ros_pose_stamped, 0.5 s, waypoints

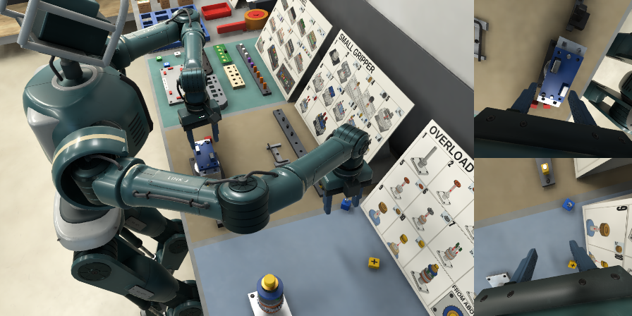R 568 -282 108, 0 -1 -100, 100 0 0, 63. L 296 62 110, 1 -1 -100, -99 -13 -1, 61. Base. Camera 200 -889 938, 14 71 -69, 96 -26 -7
right_pose: {position: {x: 0.5676, y: -0.2820, z: 0.1080}, orientation: {x: 0.707, y: 0.707, z: -0.002, w: 0.003}}
right_gripper: {position: 0.0627}
left_pose: {position: {x: 0.2960, y: 0.0617, z: 0.1096}, orientation: {x: -0.750, y: 0.661, z: -0.005, w: 0.000}}
left_gripper: {position: 0.0608}
base: {forward: 0.0000, left: 0.0000, turn_left: 0.000}

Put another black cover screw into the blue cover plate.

right_pose: {position: {x: 0.5676, y: -0.2822, z: 0.1080}, orientation: {x: 0.707, y: 0.707, z: -0.002, w: 0.003}}
left_pose: {position: {x: 0.3053, y: 0.0926, z: 0.1036}, orientation: {x: -0.809, y: 0.588, z: -0.003, w: 0.001}}
left_gripper: {position: 0.0123}
base: {forward: 0.0000, left: -0.0002, turn_left: 0.000}
